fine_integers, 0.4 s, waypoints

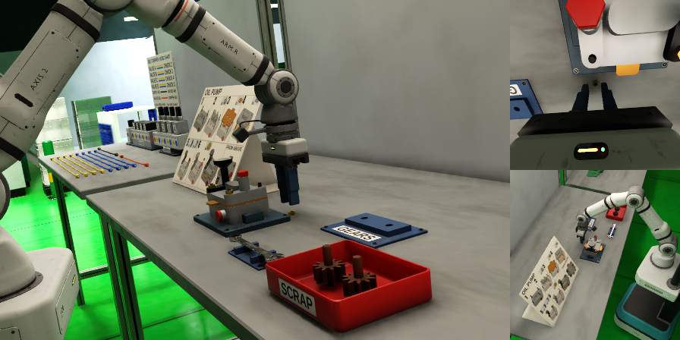R 607 168 36, -1 0 -100, -27 96 0, 23. Camera 355 -971 301, 16 97 -17, 97 -18 -13
60671,16814,3643,4240,-31077,-41,2300

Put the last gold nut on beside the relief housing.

60698,16769,3063,4229,-31101,-6,2300
